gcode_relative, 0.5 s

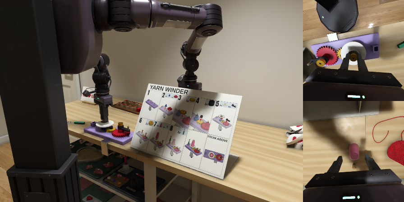R 437 -473 131, 0 0 -100, 50 86 0, 71. L 357 -47 84, 0 0 -100, 71 70 0, 24. Base. Camera -680 -385 482, 96 9 -28, 9 -100 -2

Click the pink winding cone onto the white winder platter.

T1 G91 G1 X-0.1 Y-0.3 Z-0.1
T2 G91 G1 X0.4 Y-0.2 Z-0.1 A0.0 B0.3 C-62.7 S15.1
